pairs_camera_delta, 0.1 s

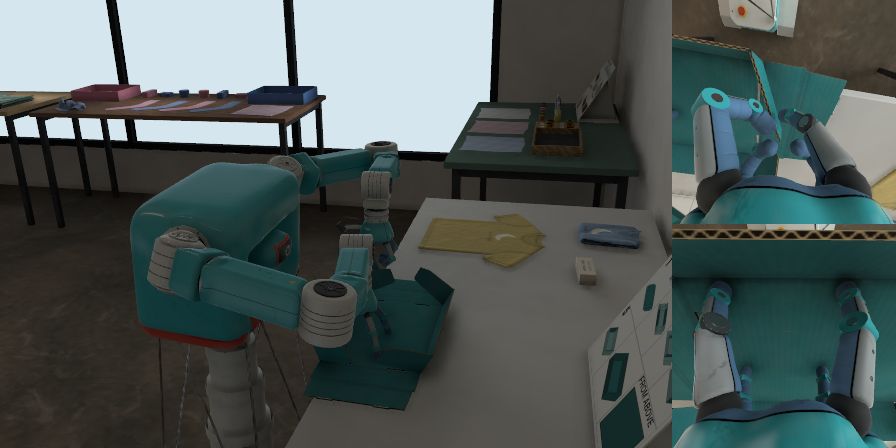R 52 254 1493, 4 93 35, 88 -20 43, 126, tips 0 -73 123, 73 0 123, 0 73 123, -73 0 123. L 102 109 1702, 2 95 31, -59 -24 77, 6, tips 0 0 123, 19 0 91, 0 -19 91, -19 0 91. Base. Camera 781, -4 -93 -35

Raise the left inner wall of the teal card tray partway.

R: position x=+0 y=+8 z=+2 rotation rx=-0.1 ry=+0.1 rz=-0.1 grip=-9 thumb thumb_x=+0 thumb_y=+5 thumb_z=+1 index index_x=-5 index_y=+0 index_z=+2 middle middle_x=+0 middle_y=-3 middle_z=+1 ring ring_x=+2 ring_y=+0 ring_z=+1 | L: position x=+13 y=-8 z=+27 rotation rx=-3.4 ry=-3.2 rz=+0.2 grip=+1 thumb thumb_x=+0 thumb_y=+0 thumb_z=+0 index index_x=+0 index_y=+0 index_z=+0 middle middle_x=+0 middle_y=+0 middle_z=+0 ring ring_x=+0 ring_y=+0 ring_z=+1 | base forward=+0 left=+0 turn_left=+0.0
